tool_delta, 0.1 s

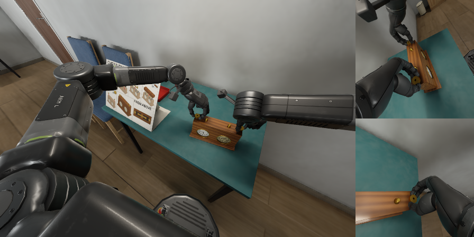R 263 424 302, 0 100 0, 82 0 57, 18, tips 16 30 124, 24 63 126, 6 63 125, -10 40 62, -21 39 56. L 81 424 377, 0 100 0, -97 0 23, 18, tips 15 -31 124, 24 -63 125, 6 -65 126, -10 -40 62, -21 -40 56. Base. Camera 1346, -2 76 65, 100 3 0

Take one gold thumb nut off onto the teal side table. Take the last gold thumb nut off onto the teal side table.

R500500500500501461485t501513496i499491498m500493498r500500497l501500498 L500500499500500461485t501482494i498508497m499512495r500500498l501500499 B500500500
